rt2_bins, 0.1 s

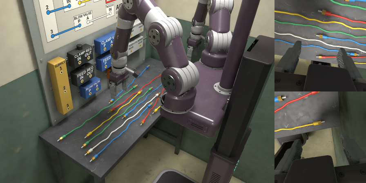R 276 -475 980, 0 0 -100, -1 -100 0, 86. L 397 107 981, 0 1 -100, 1 -100 -1, 79. Base. Camera -219 857 1693, 45 -67 -59, -81 -58 3

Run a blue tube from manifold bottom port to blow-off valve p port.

0 139 132 127 127 125 119 81 121 127 127 130 128 138 81 128 128 128
